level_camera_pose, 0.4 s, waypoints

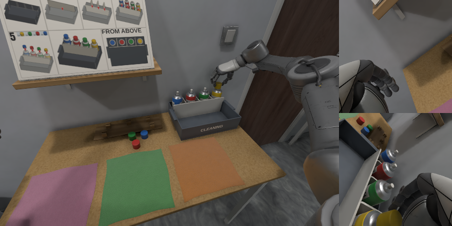R 289 359 735, -5 94 32, -100 -5 -1, 29, tips 15 28 134, 25 73 135, 7 73 135, -12 67 131. L -496 297 230, -13 99 -6, 40 -1 -92, 69, tips 12 -8 134, 25 -93 135, 6 -93 135, -11 -94 131. Base. Head -15 38. Camera 546, 0 62 79, 100 0 0
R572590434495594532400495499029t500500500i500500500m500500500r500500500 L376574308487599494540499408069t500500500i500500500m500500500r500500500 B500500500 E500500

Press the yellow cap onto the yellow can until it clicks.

R572592434495595532400495499013t503534487i497477492m500486494r500501500 L376574308488599494540499408069
